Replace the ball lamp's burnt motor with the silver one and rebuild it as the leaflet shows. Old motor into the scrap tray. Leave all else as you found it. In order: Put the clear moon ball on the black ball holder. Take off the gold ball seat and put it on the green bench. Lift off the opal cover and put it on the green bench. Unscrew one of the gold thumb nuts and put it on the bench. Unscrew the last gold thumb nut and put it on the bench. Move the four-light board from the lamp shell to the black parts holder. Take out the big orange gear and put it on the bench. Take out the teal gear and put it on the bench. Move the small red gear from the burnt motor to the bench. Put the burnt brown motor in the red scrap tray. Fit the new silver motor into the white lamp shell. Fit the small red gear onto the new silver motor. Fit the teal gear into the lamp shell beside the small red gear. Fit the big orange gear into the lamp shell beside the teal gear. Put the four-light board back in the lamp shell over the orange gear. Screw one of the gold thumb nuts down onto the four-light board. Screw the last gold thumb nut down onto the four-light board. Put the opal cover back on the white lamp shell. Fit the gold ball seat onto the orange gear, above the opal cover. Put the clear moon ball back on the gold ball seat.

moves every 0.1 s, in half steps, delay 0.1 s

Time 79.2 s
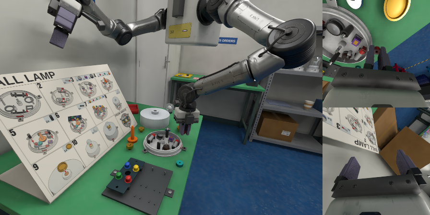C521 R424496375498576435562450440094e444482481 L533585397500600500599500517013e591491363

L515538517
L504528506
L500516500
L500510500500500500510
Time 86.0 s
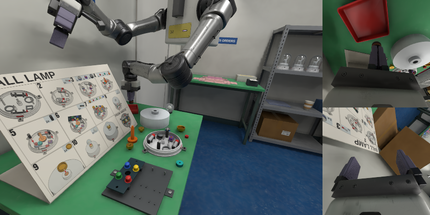C521 R424496375498576435562450440094e444482481 L460571461501600500597499477002e517519399

L475526542
L489526519
L498518504
L500510498
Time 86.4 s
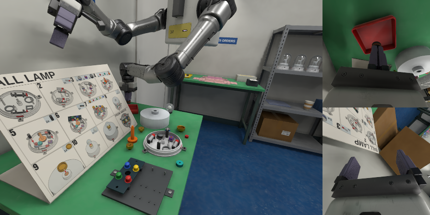C521 R424496375498576435562450440094e444482481 L456575470500600500597500477002e511521410

hold
hold
L500500500
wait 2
L500520500
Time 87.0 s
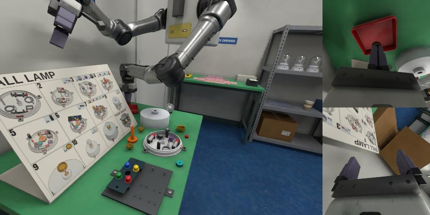C521 R424496375498576435562450440094e444482481 L456576469500600500597500477002e511521410

L500538500
L502546502
L500544502
L500534500
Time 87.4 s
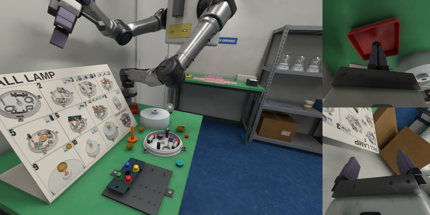C521 R424496375498576435562450440094e444482481 L456583469501600500597499477002e512523412

L500520500500500502511
hold
L500500500
hold
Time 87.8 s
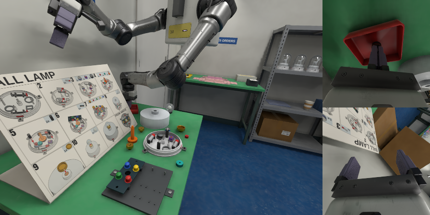C521 R424496375498576435562450440094e444482481 L456588469500600500597500477002e513524414

hold
hold
hold
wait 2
L500482500
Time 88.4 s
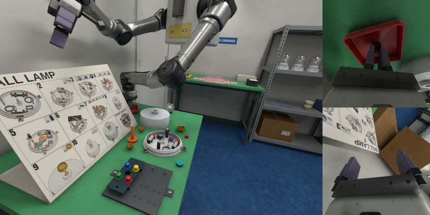C521 R424496375498576435562450440094e444482481 L456588469500600500597500477013e514524414

L502466498500500500506e493488482
L515452483
L534448466
L557464444
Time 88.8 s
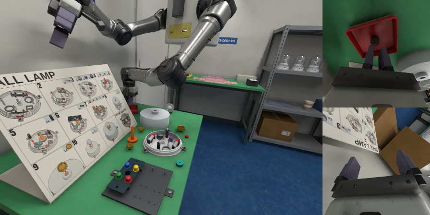C521 R424496375498576435562450440094e444482481 L457581468499600500597501477016e513523410

L570484431
L579492425e571488419
L579494425500502498500
L577494423
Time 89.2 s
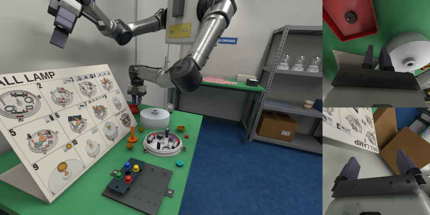C521 R424496375498576435562450440094e444482481 L473576453499600500597501477019e526521394

L577494425
L577492425e582468433
L577492425e582462437
L577492423e586458440
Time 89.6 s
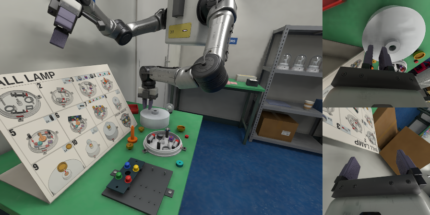C521 R424496375498576435562450440094e444482482 L490574436500600500597500477019e543516379

L577494425e589454446
L577494425e589448452
L575498427e586446460
L564520438e571460475
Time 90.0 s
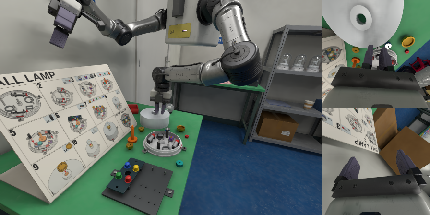C521 R424496375498576435562450440094e444482481 L506572420500600500597500477019e562506368

L547542455e547478489
L525548476
L505542492
L498528500
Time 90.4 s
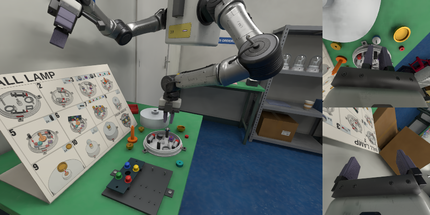C521 R424496375498576435562450440094e444482481 L515580412500600500597500477019e573500365

L500514502
L502506500
hold
hold
